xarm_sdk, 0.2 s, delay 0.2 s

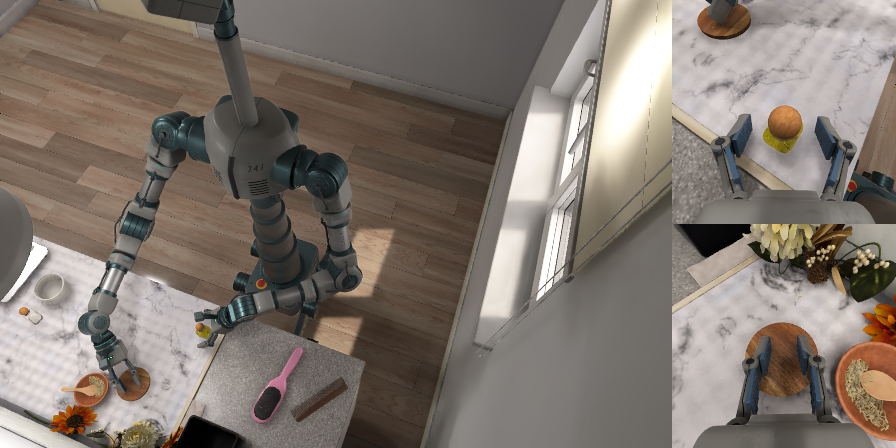R 670 -168 26, 50 57 -66, 75 -66 0, 34. L 452 -42 23, 37 -66 -66, -87 -50 0, 80. Base. Camera 716 515 1510, -46 -17 -87, -34 94 0
right.set_servo_cartesian([669.6, -167.8, 26.1, 180.0, -49.1, 48.7])
right.set_gripper_position(300)
left.set_servo_cartesian([452.5, -42.4, 22.9, 179.9, -48.9, -60.1])
left.set_gripper_position(706)
base.move(0.0, 0.0, 0.0)

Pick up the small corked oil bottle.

right.set_servo_cartesian([668.9, -168.3, 22.3, 180.2, -48.7, 48.5])
right.set_gripper_position(301)
left.set_servo_cartesian([452.6, -42.2, 22.3, 179.8, -48.9, -60.1])
left.set_gripper_position(362)
base.move(-0.1, 0.0, 0.0)
